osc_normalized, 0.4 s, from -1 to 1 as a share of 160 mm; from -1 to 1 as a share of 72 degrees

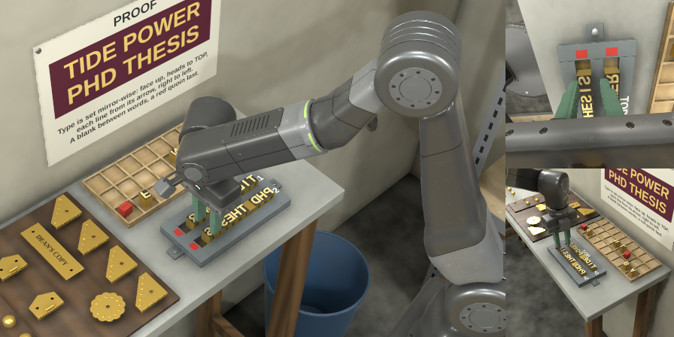R 507 117 53, -1 -5 -100, 99 -15 0, 28. Camera -40 883 1149, 37 -60 -71, -80 -59 8

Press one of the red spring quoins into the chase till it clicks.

[0.354, -0.422, 0.041, 0.015, -0.003, 0.081, 0.49]
